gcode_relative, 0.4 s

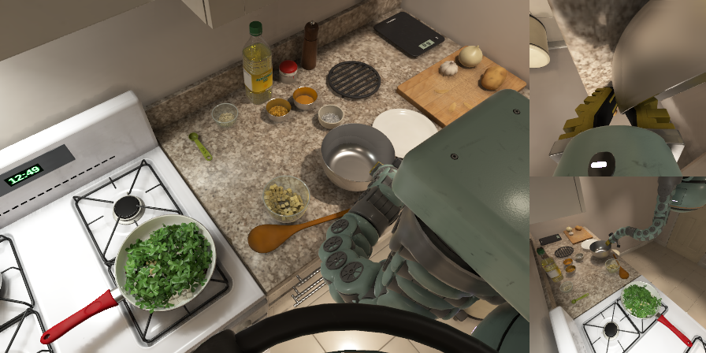R 500 -303 91, 38 -56 -74, 92 29 26, 1. Camera 225 259 935, 46 -30 -84, -58 -81 -2

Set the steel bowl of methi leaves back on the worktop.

G91 G1 X-1.6 Y0.2 Z-17.0 A0.0 B-0.5 C-0.1 S0.1
